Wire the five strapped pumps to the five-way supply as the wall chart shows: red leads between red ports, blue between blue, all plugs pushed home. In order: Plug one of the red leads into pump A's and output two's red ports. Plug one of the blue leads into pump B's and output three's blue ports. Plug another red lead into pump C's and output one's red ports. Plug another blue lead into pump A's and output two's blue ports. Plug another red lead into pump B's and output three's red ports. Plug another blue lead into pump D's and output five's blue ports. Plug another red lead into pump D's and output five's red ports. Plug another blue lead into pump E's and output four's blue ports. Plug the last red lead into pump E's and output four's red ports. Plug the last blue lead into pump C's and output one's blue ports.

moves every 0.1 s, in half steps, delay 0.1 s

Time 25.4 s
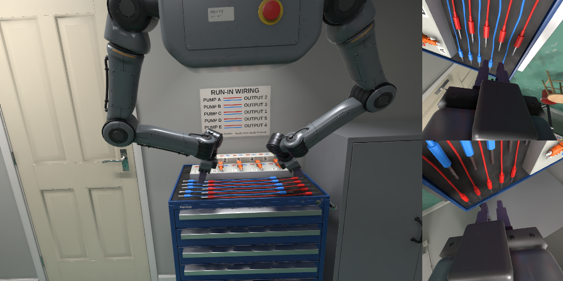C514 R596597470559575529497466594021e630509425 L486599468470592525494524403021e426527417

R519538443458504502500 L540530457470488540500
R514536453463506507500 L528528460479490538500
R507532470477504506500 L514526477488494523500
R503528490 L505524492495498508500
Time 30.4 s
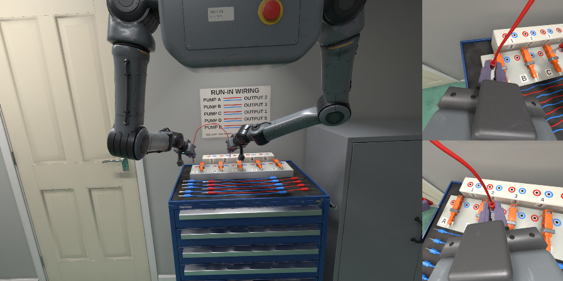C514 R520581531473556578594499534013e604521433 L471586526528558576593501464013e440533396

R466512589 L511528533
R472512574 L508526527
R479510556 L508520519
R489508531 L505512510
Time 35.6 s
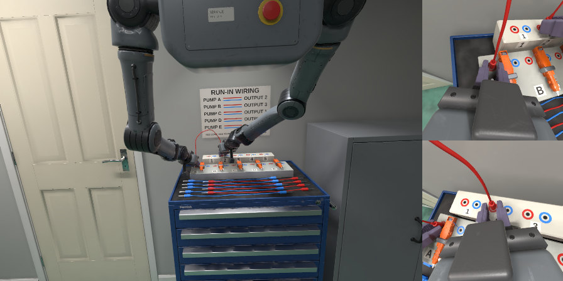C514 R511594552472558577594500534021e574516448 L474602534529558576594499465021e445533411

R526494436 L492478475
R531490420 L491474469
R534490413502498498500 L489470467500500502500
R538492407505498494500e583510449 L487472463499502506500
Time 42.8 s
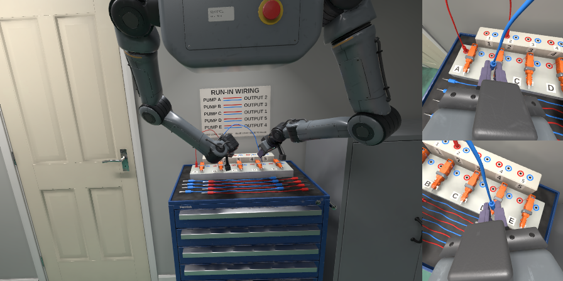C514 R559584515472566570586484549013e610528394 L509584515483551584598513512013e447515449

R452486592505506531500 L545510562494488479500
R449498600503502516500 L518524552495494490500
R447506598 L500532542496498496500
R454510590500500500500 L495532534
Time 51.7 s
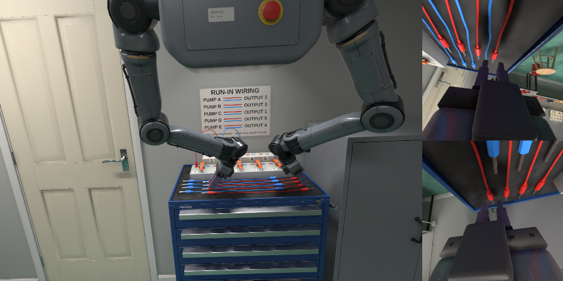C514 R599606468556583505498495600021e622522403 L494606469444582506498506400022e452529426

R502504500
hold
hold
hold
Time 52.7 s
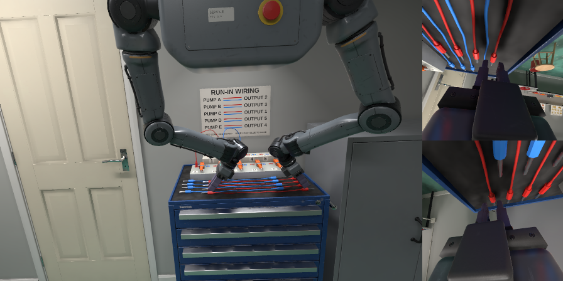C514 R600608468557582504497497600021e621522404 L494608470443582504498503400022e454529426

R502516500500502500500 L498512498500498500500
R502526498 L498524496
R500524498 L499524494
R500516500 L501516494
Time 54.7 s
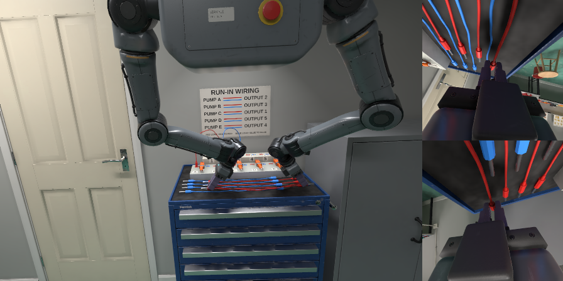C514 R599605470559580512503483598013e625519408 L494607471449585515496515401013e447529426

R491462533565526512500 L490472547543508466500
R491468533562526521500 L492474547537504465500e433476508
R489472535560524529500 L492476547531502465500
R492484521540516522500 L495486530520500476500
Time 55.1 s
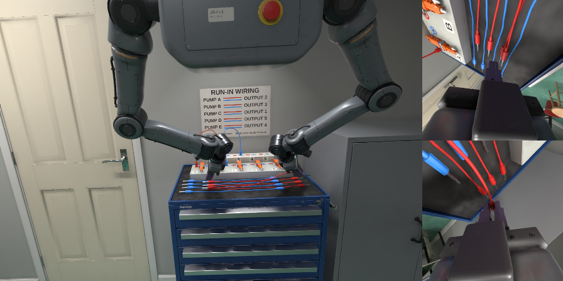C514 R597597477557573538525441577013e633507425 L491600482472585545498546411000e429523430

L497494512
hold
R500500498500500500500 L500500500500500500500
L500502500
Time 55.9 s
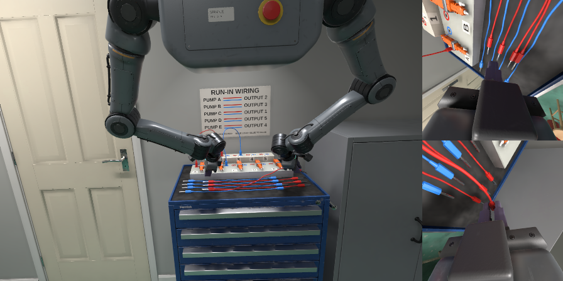C514 R596595480553570547536431563013e633503431 L491598486481583553504554416000e424522428

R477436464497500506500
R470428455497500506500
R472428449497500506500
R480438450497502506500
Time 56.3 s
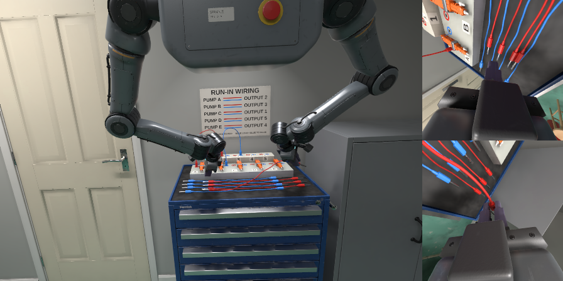C514 R590581472550573546539433564013e637495435 L491598485481583553504554416000e424522428

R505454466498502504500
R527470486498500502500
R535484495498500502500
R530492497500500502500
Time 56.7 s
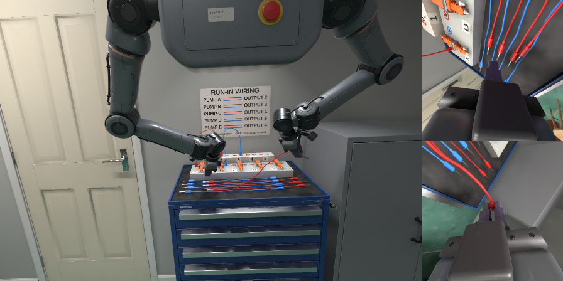C514 R591570465548576545541436565013e643487435 L491598486481583553504554416000e424522428

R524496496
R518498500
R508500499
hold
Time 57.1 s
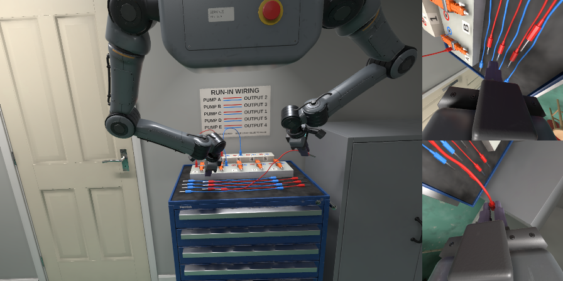C514 R597569464547576545542436565013e647483431 L491598486481583553504554416000e424522428

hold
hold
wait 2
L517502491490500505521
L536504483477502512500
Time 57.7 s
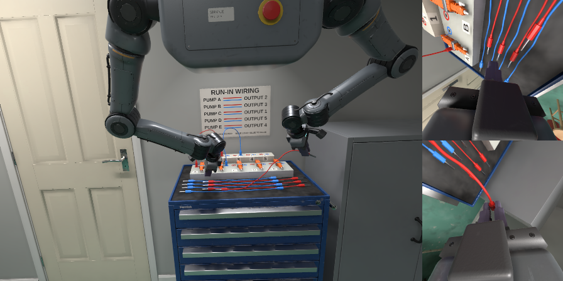C514 R597569464547576545542436565013e647483431 L491598486481583553504554416000e424522428

L546506480469502515500
L542510478462502517500
L540516479460504519500
L538520483460504521500
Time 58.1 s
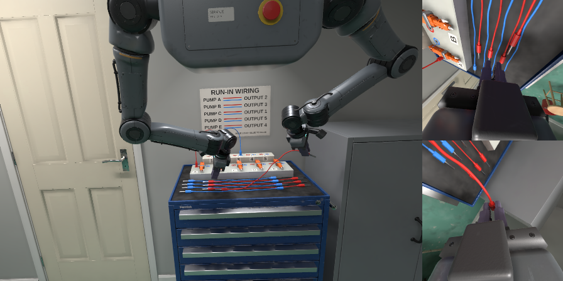C514 R597569464547576545542436565013e647483431 L500600481472590533497534406018e438528425

L533524487464502517500
L527530488471502514500
L517532487479502510500
L513532493488500505500
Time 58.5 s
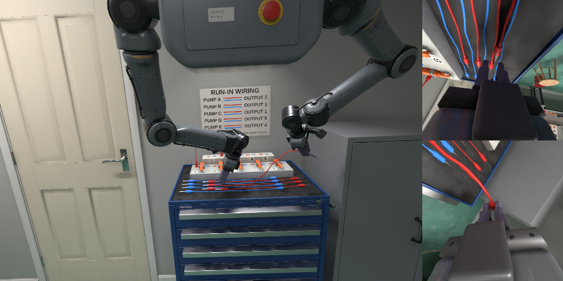C514 R597569464547576545542436565013e647483431 L507606478460591508492506400021e457530424

L506532499
L502526500500500500500
L500514500
L502504500
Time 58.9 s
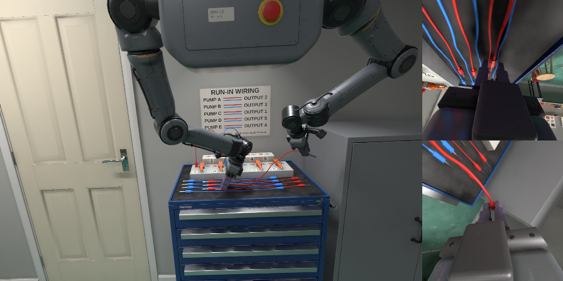C514 R597569464547576545542436565013e647483431 L508612477458591503492500400021e465529425

hold
L500500500
hold
hold
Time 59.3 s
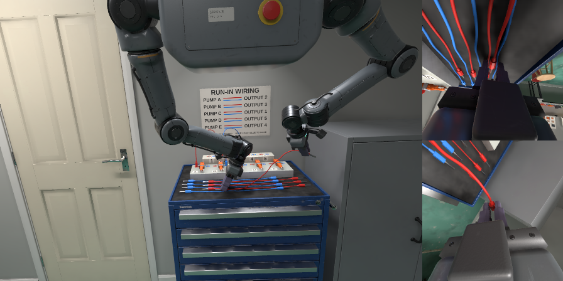C514 R597569464547576545542436565013e647483431 L509613477458591504492500400021e465529425

hold
L500500498
hold
hold
hold
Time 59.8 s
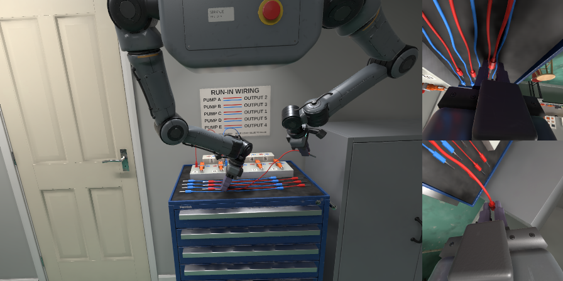C514 R597569464547576545542436565013e647483431 L509613477458591504492500400021e465529425

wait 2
L500500500500500500479
hold
L500502500
hold
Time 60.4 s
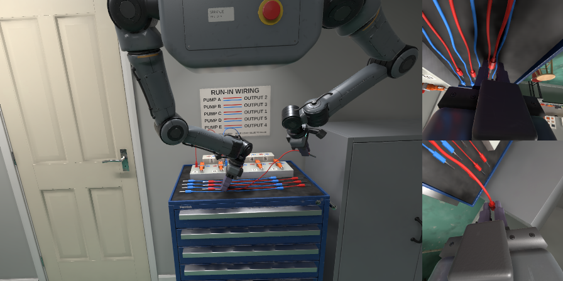C514 R597569464547576545542436565013e647483431 L509613477458591504492500400021e465529425

hold
hold
hold
hold
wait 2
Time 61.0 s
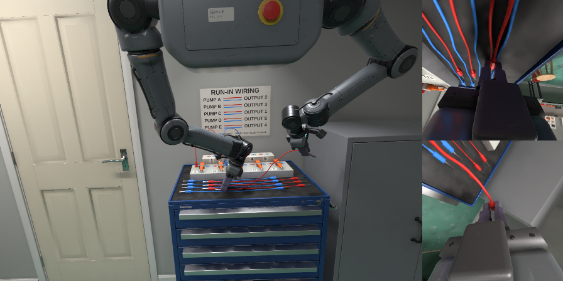C514 R597569464547576545542436565013e647483431 L509613477458591504492500400013e465529425

R500504500 L500498500
R500510500 L500494500
R500522502500498498500 L496486498
R502538504500496496500 L491478493
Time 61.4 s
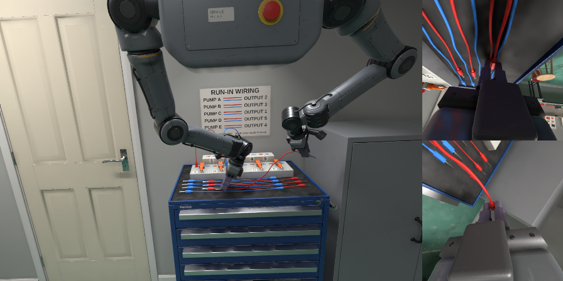C514 R597571464547576545542436565013e647484431 L509612477458591504492500400013e465529425

R502558504498494496500 L477480484500498502500
R504576504498492496500 L462486473500494502500
R502584504499492494500 L455494466500492500500
R499582506499492494500 L453506466500492500500
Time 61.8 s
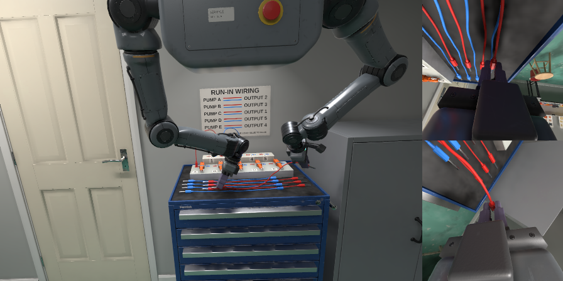C514 R598585465548574547536435567013e643490433 L503608472458591503495500400013e457530422

R502572504498492496500 L460518470
R504556502498494496500 L476526480498496500500
R502536502498496498500 L489522491
R500514502500498500500 L494510497
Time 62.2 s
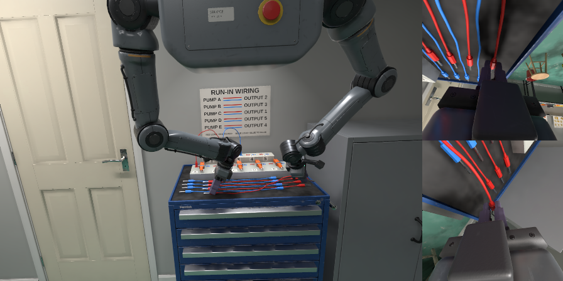C514 R598600466549573548530434569013e636498433 L495612467458591500499500400013e450532417

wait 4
L500500500500500500514
L500500500500500500508
hold
hold
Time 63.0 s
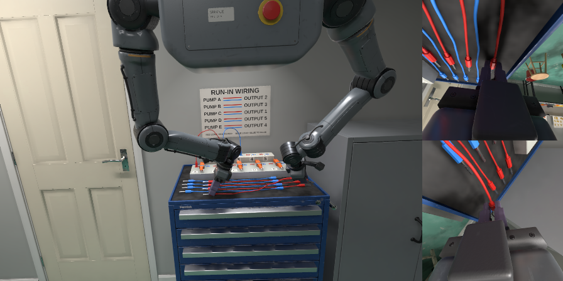C514 R598601466548573549530434569013e635499433 L495613466458591500499500400013e450532416

hold
hold
L502500500501500506500
L504502498504498518500
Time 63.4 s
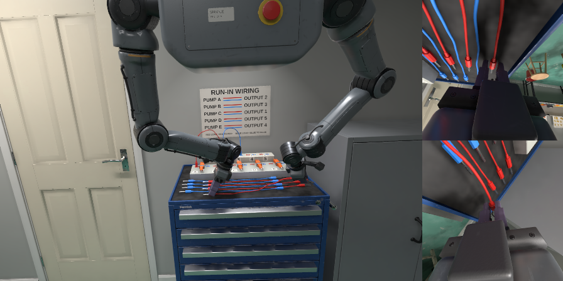C514 R598601466548573549530434569013e635499433 L495613466458591500499500400021e450532416

L508502501504498522500
L508502503504498520500
L504502500503498516500
hold
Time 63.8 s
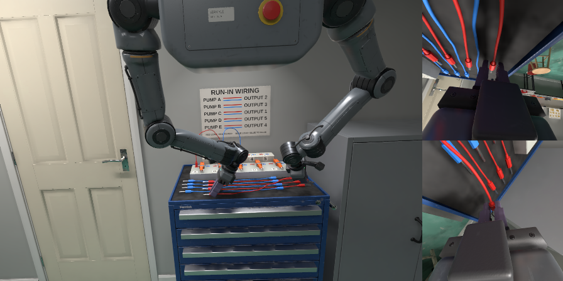C514 R598601466548573549530434569013e635499433 L496613466445583502500503400021e456530423

hold
L502502500500500498479
hold
hold
hold
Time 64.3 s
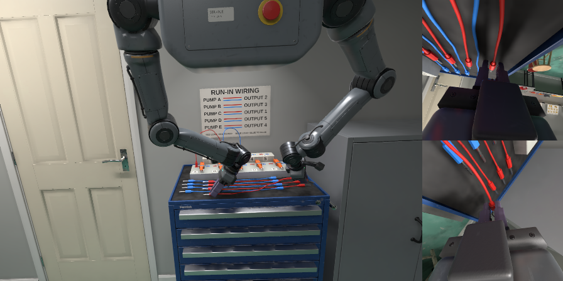C514 R598601466548573549530434569013e635499433 L496613466442581502500503400021e458530424

hold
hold
L498498502502500498500
R501496508502496504500 L495482506507502493500
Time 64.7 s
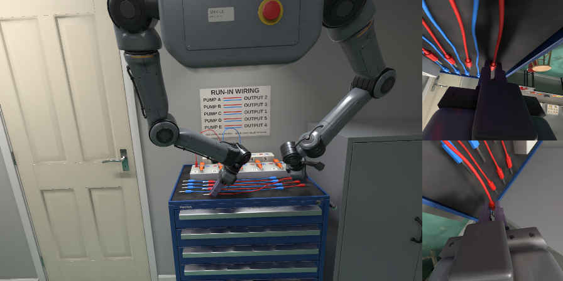C514 R598601466548573549530434569013e635499433 L496613466442582502500503400013e458530424

R500490518505492510500 L493466509513506485500
R495478540510488525500e528464500 L490466523527512468500
R487468559513482537500 L487470533540514451500
R476462568512484543500 L486472541547510444500
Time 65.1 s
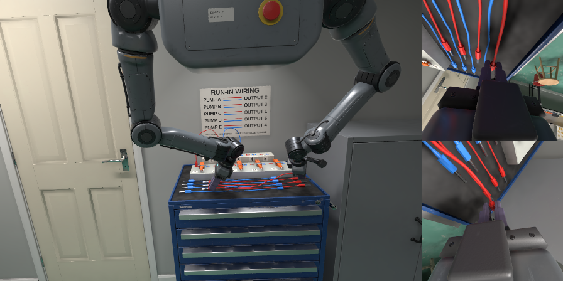C514 R597597473534576556533435568013e639495434 L495607470459589519496519402013e445530423

R470460574508490545500 L490474545549504444500e401480461
R466462571502498542500 L492474549545492450500e429484460
R460464565497506540500 L492476549538482453500
R448468562491512537500 L489474553532474459500
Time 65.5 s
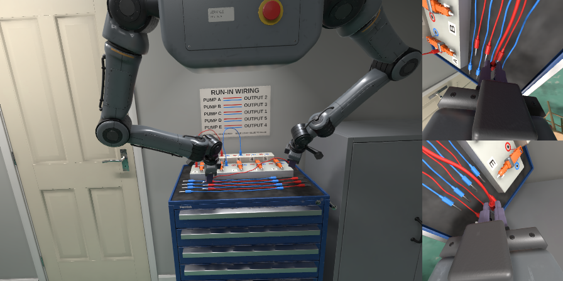C514 R590589488506579560550445567013e647485428 L492601480494586550512550414013e422526415

R437472559489520533500e483498535 L490474551526466460500
R425476556487526529500 L491476553521460462500
R413480551487530529500 L489474553515458463500
R402486546492536527500 L491472553511456463500
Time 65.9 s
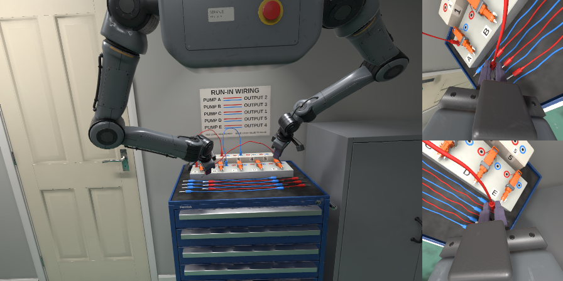C514 R574583501494584554572466560013e644485435 L490595492503576565550556433013e420526409

R390490545498542526500 L493472556509456463500
R384494544504546524500e414558545 L493470560507458460500
R384496544512548523500e406556540 L495468562508460459500
R388500544522550522500e399550535 L496468564508464457500
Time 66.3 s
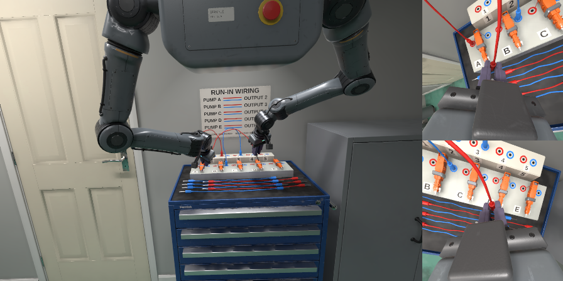C514 R550581512495583556593483533013e628497445 L489588505502570571583539459013e425528406

R398506541531554519500e388536542 L496468566510468455500
R414510541539554515500e375516553 L498472572514474455500
R434514542543548512500e367504549 L501478580513482461500
R464520543534534507500e391504529 L506490591510490473500
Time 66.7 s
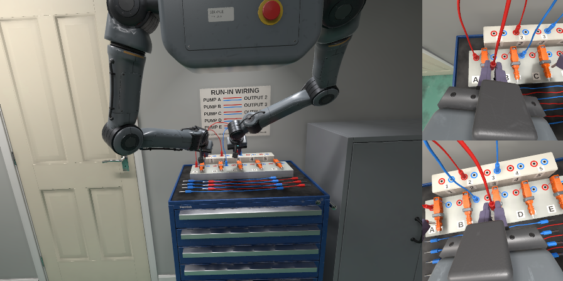C514 R528583521511567573599494490013e603505454 L488582521508563578598510482013e432531406

R488526543520518504500 L511500599507494485500
R505530539510508501500 L516506598
R509530531 L514508590
R508526527 L510508573e530482567
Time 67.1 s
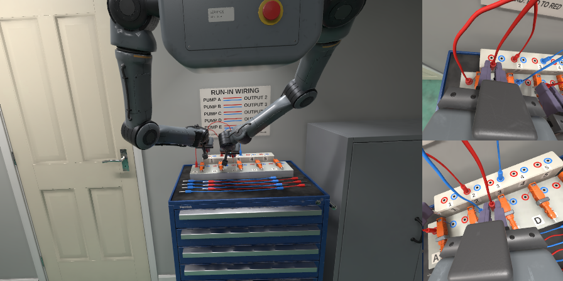C514 R526589530520557580597499477013e584507457 L490582542511558581599500487013e441530419

R506520521 L507506555
R501510510 L504502528
L501500508
hold
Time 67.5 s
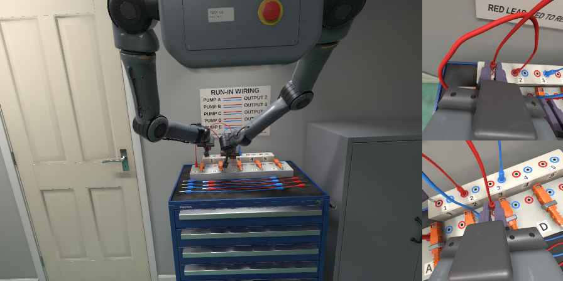C514 R526592534520557580597499477013e581508456 L492583552511558581599500486013e447527430

hold
hold
hold
R502504502500500502500 L500506500
R502510502500502502500 L500510500500502500500
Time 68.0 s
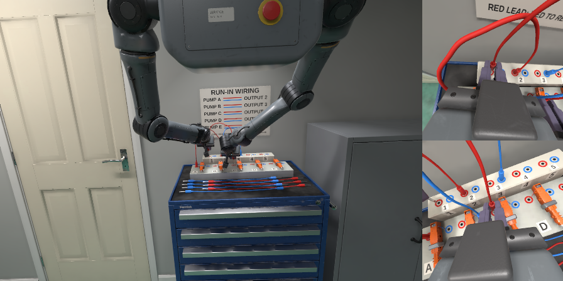C514 R527593533520557580597499477013e581508456 L492583552511558581599500486013e447527430

R502516500 L500516500
R498518498 L498518500
R500512500 L500512500
hold
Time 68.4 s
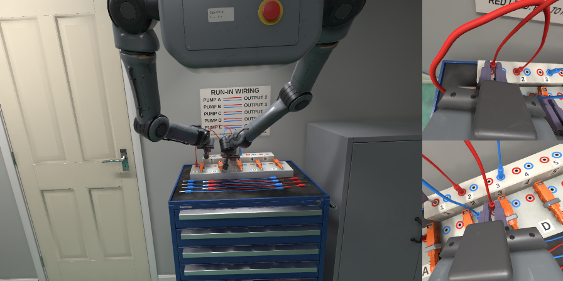C514 R527596534520557580597500476013e579510455 L492586552512558581599500486013e448527430

hold
hold
R500514498 L500514498
R500526496498500500500 L500526496498500502500
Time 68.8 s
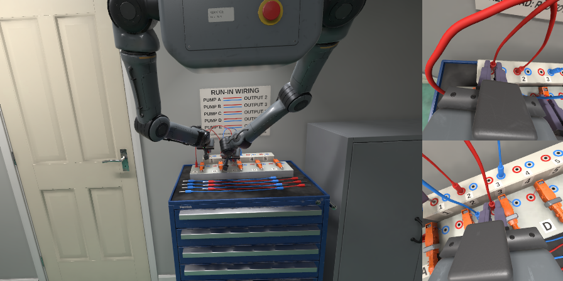C514 R527596534520557579597500476013e578510455 L492588552512558581599500486013e448527431

R500532496 L498532496
R501536494 L499538494496500502500
R501536492496500502500 L499540492494500501500
R501532492492500501500 L499538488492500501500
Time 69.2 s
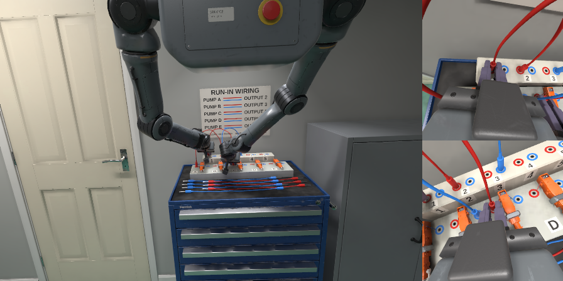C514 R527602534520557580597500476013e574512452 L492592553511557581599501485013e450526432

R499526490 L499530490
R499522490 L499526490
R501512494496496500500 L499516492496500502500
R500504496498496500500 L499508494498500502500
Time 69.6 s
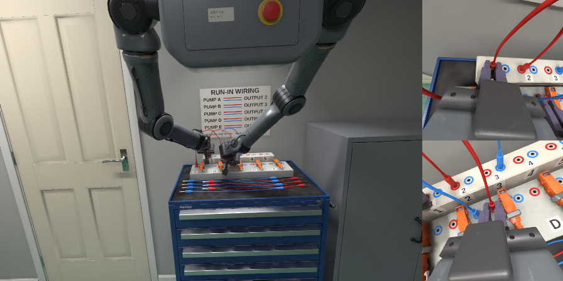C514 R527602534521557580597500475013e572513451 L492593553511558581599500486013e451526432

R502502498 L498506496
hold
L498504496498500500500
hold
R500502498500500500515 L498504496498500502514
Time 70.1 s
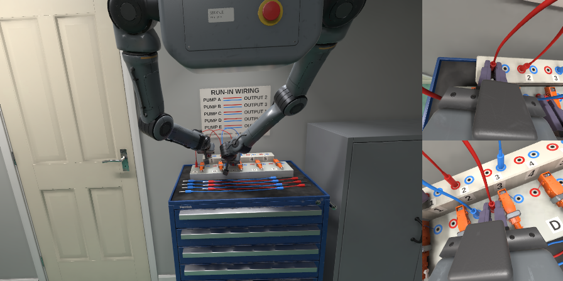C514 R527602534519557580597500477013e573513452 L492593553512557581599500486013e451527432

R500502498500500500508 L498506496498500502508
hold
hold
hold
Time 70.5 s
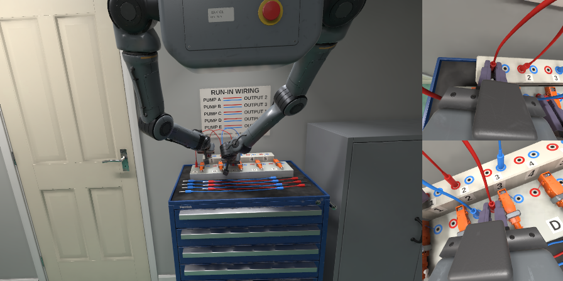C514 R527602534519557580597500477020e573513452 L492593553511557581599501486013e451527432

hold
hold
hold
R502500496 L500500496
R501492488 L496496472
